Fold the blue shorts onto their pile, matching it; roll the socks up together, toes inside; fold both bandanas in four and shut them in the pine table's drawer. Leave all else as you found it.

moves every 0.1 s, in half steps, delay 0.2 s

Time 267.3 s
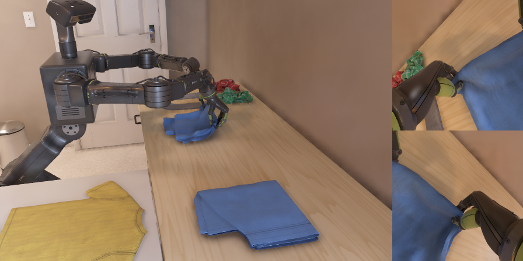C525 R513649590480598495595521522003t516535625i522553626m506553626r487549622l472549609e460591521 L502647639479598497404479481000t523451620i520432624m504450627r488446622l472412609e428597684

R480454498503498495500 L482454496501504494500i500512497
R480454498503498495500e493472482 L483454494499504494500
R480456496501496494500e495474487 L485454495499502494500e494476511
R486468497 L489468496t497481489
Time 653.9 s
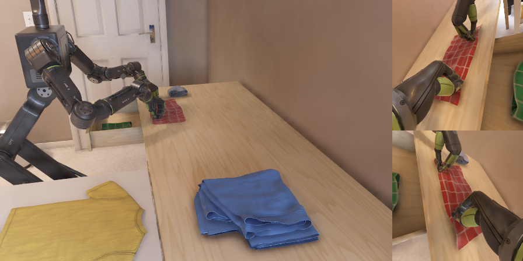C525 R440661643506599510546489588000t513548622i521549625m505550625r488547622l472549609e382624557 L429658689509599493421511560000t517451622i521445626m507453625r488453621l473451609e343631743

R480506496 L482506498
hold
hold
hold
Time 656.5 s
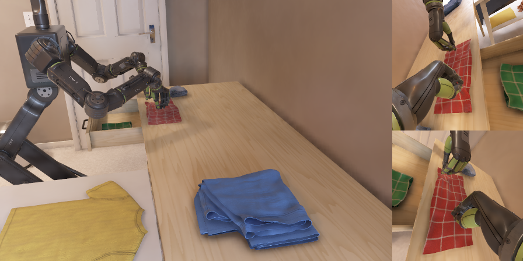C525 R445649646500600505520495598000t513544622i523551626m504551626r488551622l472553609e394616564 L427647685502600496441505580000t514456621i522447626m503451626r488449621l473447609e352629738

R523498527498486500500t500475502i501521502m499520502r500518500l500522500 L505498475502514500500t500525502i500480501m499480502r500480501l499478500
R523500527498486500500t501476501i501522500m500521501r500521500l500519500 L505498475502512500500t500524501i499482500m501480500r500477500l500482500
R521498527498486498500i499517499m501513498r500515500 L506498473502514500500i499487498m501488498r501484499
R519498526500486498500i498508498m501508498r500509499l501507499 L503500474502516500500t500506500m501492498l501493499
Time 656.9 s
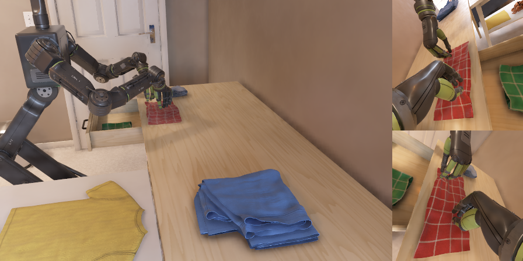C525 R448650650500600504513496599015t513532624i523562628m503561627r487560622l471563610e397614570 L428647681502600496446504584017t514469623i523435627m502437627r487439622l472437610e355629736

R519500528498484498500 L503498474500516500500
R519502528498484500500i499500499r500502500 L506500473500516500500i500499500r500499500
R516502530498482500500t501500501i499499500 L508500473502516500500t501499501i499501500m501500500
R516504532498482500500i499499500 L506502473502516500500
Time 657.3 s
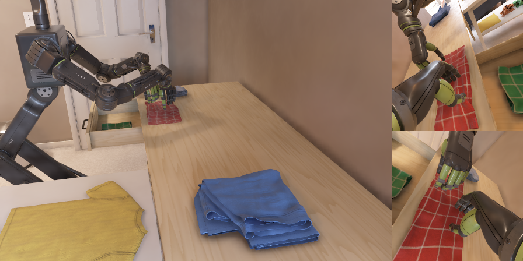C525 R453650655500600503502497600045t514517624i522577626m504576626r487576621l472578609e402612579 L429647675501600497456503590045t514484624i522423625m503424625r488424621l473422609e359627732

R514504531498486498500 L505504475500516500500
R510506531500488498500t500501500 L505506477500512500500
R508510530500488500500 L505512477502510500500
R506514530498490500500 L505516477502512500500
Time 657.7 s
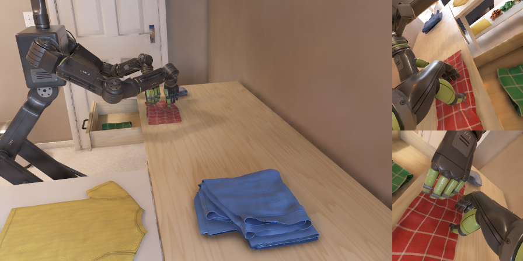C525 R457651662500600501490499599045t515517625i521576626m504577626r487577622l472579609e406608590 L431648670500600498467502594044t515483625i521423625m504424625r488423622l473421609e364625728

R504516529498490498500 L506518479500512500500
R501516527500490498500 L504518482500510500500
R499510516500492500500 L500512490500506500500
R499502506 L499502496
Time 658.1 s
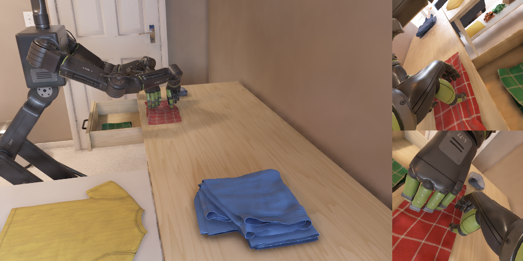C525 R459655668500600501482500598044t515517625i521576626m504577626r487577622l472579609e407605600 L433652665500600499475501597044t515483625i521424625m504424625r488423622l473421609e367624724

hold
hold
R496506499 L500506500500500498500
R496514499 L500516500
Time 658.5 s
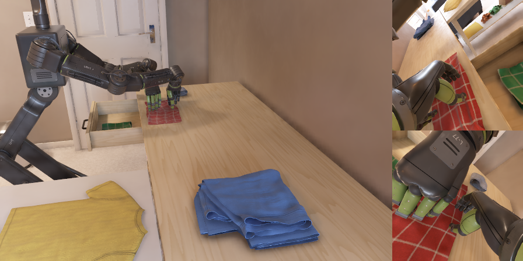C525 R459656671500600500478500598044t515517625i521576626m504577626r487577622l472579609e407604604 L433653663499600499478501598044t515483625i521424625m504424625r488423622l473421609e367624722

R498518500 L498520498500502498500
R498516500 L496518497
L498510498
R496500497 L498502500
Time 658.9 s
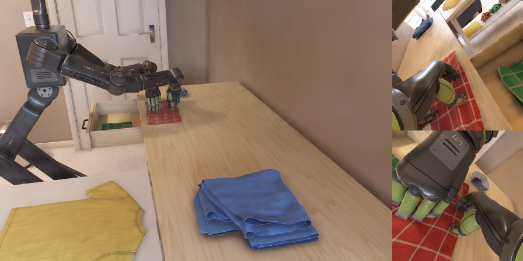C525 R459660670500600500478500598044t515517625i521576626m504577626r487577622l472579609e407605605 L433657663501600500479501598044t515483625i521424625m504424625r488423622l473421609e367625722

hold
hold
R498498500
R498502500 L498502500
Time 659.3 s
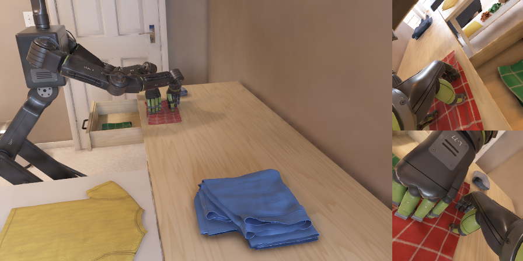C525 R459661670500600500478500598044t515517625i521576626m504577626r487577622l472579609e406605605 L433658663501600500479501598044t515483625i521424625m504424625r488423622l473421609e366625722

R498506502 L498506500
R496508499 L498508500
R496510499 L498510502
hold
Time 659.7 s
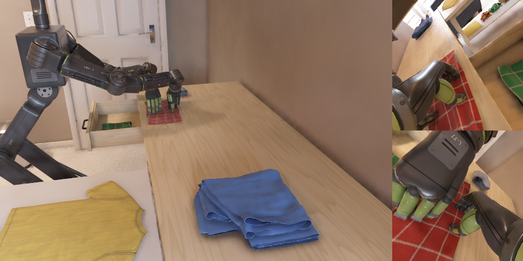C525 R459661670500600500478500598045t515517625i521576626m504577625r487577622l472579609e406605605 L433658663501600499479501598044t515483625i521424625m504424625r488423622l473421609e366625721

Lm499499500
hold
hold
R498510498m501500500
Li501500500
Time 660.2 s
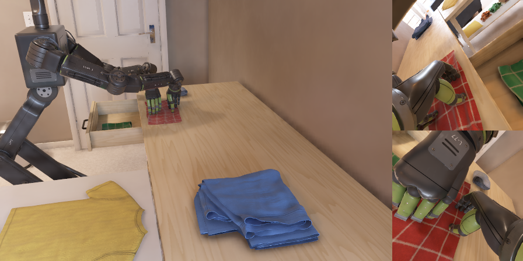C525 R459661670501600500478500598045t515517625i521576626m504576625r487577622l472579609e406605606 L433658663501600500479501598044t515483625i521424625m503424625r488423622l473421609e366625721

hold
Rt500502500 L498508502
Ri500501500 Lm501499501
hold
Rm499500500
Li500499500
Lt499499499i499499500
Rt499502499
hold
R496508499
Lm500498501
Lt500500501
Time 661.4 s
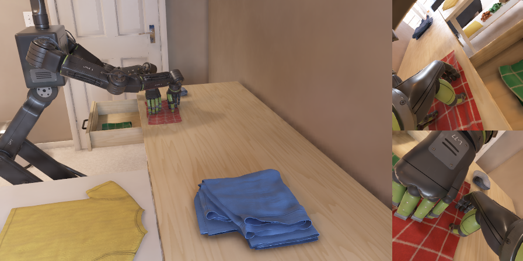C525 R459661670500600500478500598044t515517624i521576625m504576625r487577622l472579609e406605606 L434659663501600499479501598043t515482624i521424625m504424625r488423622l473421609e366625721

hold
R496508499498500500500t500501501 L498508500504500501500i500500501
R496510499 L498510500506500501500
R498510498498500500500i501501500 Lt500501500
R498510498m501501500 Lm499498500
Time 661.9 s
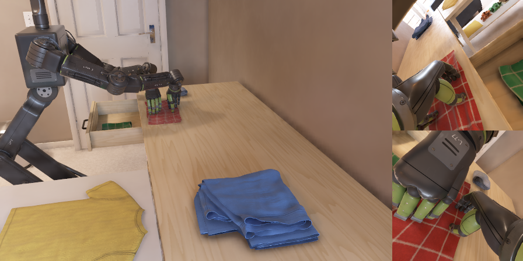C525 R459661671501600500478500598044t515517624i521576625m504576625r487577622l472579609e406605606 L434658663501600500478500598043t515482624i521424626m504424625r488423622l473421609e367625721

L498510502i500499500
Ri500501500
Rm500501501
Lm500498501
Li500498500
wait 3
Rt499500500i499501500 L498508502505500503500i501498500
Rm499502501
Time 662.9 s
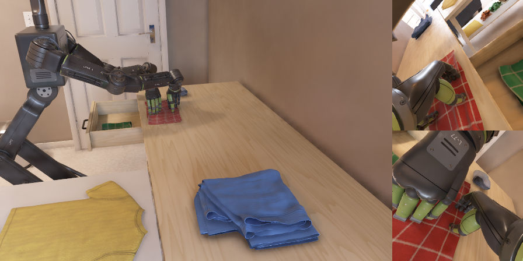C525 R459661670501600500478500598044t515518625i521576625m504576625r487577622l472579609e406605606 L434658662501600500478500598044t515483624i521424625m504423625r488423622l473421609e367625721

L496510501m500499501
L496510501504500501500
Li500499501
Ri500500501
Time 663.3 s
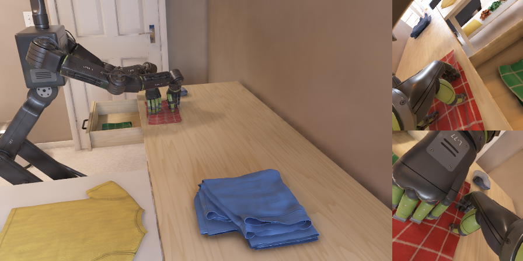C525 R459661670501600500478500598044t515518624i521577625m504576625r487577622l472579609e406605606 L434658662501600501478499598045t515483624i521423625m504423625r488423622l473421609e367625721

hold
Rt500499500 Lm501499501
Ri501500500m500502500
Li500498500
hold
R496510497 Lm500499501
Rm501501501
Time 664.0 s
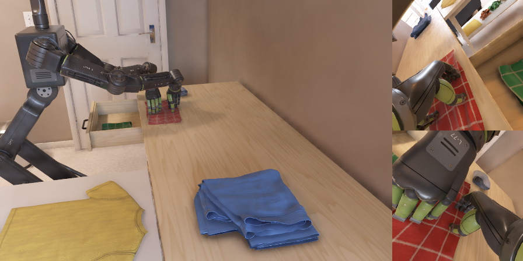C525 R459661671501600500478500598045t515517624i521576626m504577625r487577622l472579609e406605606 L434658662501600502478499598045t515483624i521424625m504423625r488423622l473421609e367625721

L495512503500500502500
Rt499500500i500501500 L495510503496500501500i499498500
L495510503496500499500
Rm500501500
Li500501500
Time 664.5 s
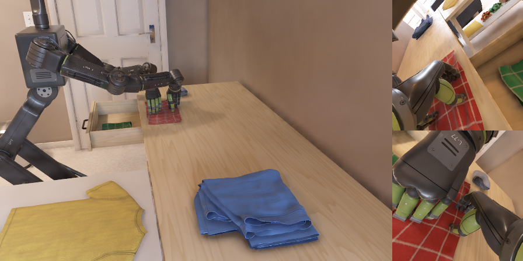C525 R459661671501600500478500598045t515517624i521576625m504577625r487577622l472579609e406605606 L434658663501600499478502598045t515483624i521423625m504424626r488423622l473421609e367625721

R496512497m500500501 L498510502t501500500
Rm500500501
R496510497 L498510502500500502500m499499500
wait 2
Lt501499500m500499500
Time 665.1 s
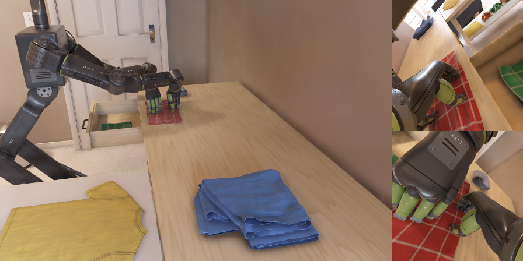C525 R459661671501600500478500598045t515517624i521576625m504577625r487577622l472579609e406605606 L434658663502600498478502598045t515483624i521423625m504424626r488423622l473421609e366625721

Rm500500499 Lt501499501
Rm500500499
Ri500501500m500499500 Li501501500
Rt499501500i500499500m500500501r500498500l500498500 L496510501t500498500m500500501r500501500l500502500
Rt500505500i500495500m500496500r500495500l500494500 Lt500494500i500505500m500505500r500505500l500505500
Rm500495500r500495500 Ll500505500
Ri500495500r500495500l500494500 Li500505500m500506500r500505500l500505500
Rt500505500i500495500m500496500r500495500l500495500 Lt500499500i500505500m500505500r500505500l500505500
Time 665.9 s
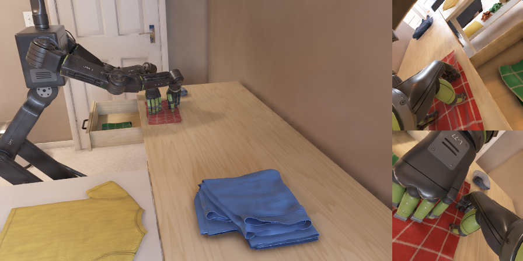C525 R459661671501600500478500598043t515517624i521575625m504576625r487575622l472576609e406605606 L434658663501600499478501598043t515482625i521425625m504424626r488425622l473424609e366625721

Ri500495500m500495500r500495500l500495500 L498508500i500505500m500505500r500505500l500505500
Rt500505500i500495500r500495500l500495500 Li500505500m500505500r500505500l500505500
Rt500505500i500495500m500495500r500495500l500495500 Li500505500m500505500r500505500l500505500
Rt500506500i500495500m500495500r500495500l500495500 Li500505500m500505500r500505500l500505500
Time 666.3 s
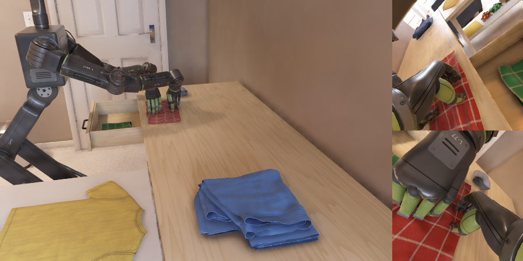C525 R459661671501600500478500598034t515520625i521569625m504569625r487567622l472568609e406605606 L433658663501600499478501598035t514482625i521432625m504432625r488432622l473431609e366625721

Rt500506500i500495500m500495500r500494500l500495500 Li500506500m500505500r500505500l500505500
R496510497502500500500t500507500i500494500m500495500r500494500l500495500 Li500506500m500505500r500505500l500505500
Rt500507500i500494500m500495500r500494500l500495500 L498510502i500506500m500505500r500505500l500505500
Rt501505499i500494499m500495500r500494500l500495500 L498510502498500500500i500506500m500505500r500505500l500505500
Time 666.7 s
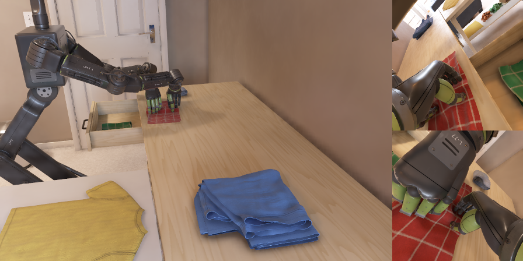C525 R459661671501600500478500598026t515523625i521565626m504564625r487562622l472563609e406605606 L434658663501600499478501598030t514482625i521437626m504437625r488438622l473436609e366625721

Rt501502499i500494500m500495500r500494500l500495500 Li500506500m500506500r500505500l500505500
R496510499502500502500i500494500m500495500r500494500l501495500 Li500507500m500506500r500505500l500505500
R496510499i500495500m500495500r500494500l501495500 L498510502498500502500i500507499m500506499r500505500l500505500
Ri500494500m500495500r500495500l500495500 Li500508498m500506499r500505500l500505500
